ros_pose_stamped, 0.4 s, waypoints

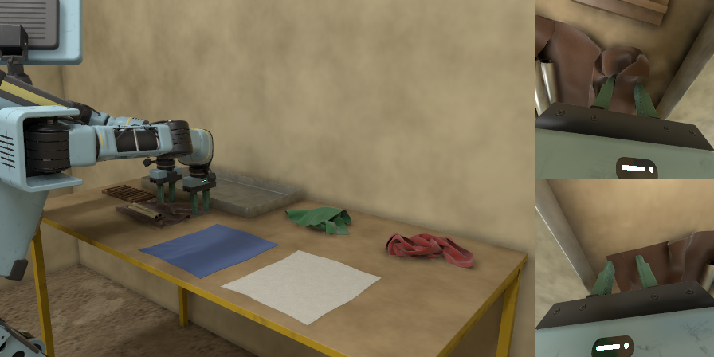R 637 -104 813, 1 -1 -100, -100 0 -1, 39. L 623 63 814, -2 0 -100, 100 1 -2, 36. Base. Camera -471 -1357 1366, 73 63 -26, 65 -76 1
right_pose: {position: {x: 0.6373, y: -0.1035, z: 0.8134}, orientation: {x: -0.708, y: 0.707, z: -0.006, w: 0.000}}
right_gripper: {position: 0.0385}
left_pose: {position: {x: 0.6230, y: 0.0632, z: 0.8137}, orientation: {x: -0.705, y: -0.709, z: 0.008, w: 0.006}}
left_gripper: {position: 0.0356}
base: {forward: 0.0000, left: 0.0000, turn_left: 0.000}

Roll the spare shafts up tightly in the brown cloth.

right_pose: {position: {x: 0.6351, y: -0.1044, z: 0.8105}, orientation: {x: -0.708, y: 0.707, z: -0.005, w: 0.001}}
right_gripper: {position: 0.0357}
left_pose: {position: {x: 0.6211, y: 0.0633, z: 0.8127}, orientation: {x: -0.705, y: -0.709, z: 0.013, w: 0.006}}
left_gripper: {position: 0.0316}
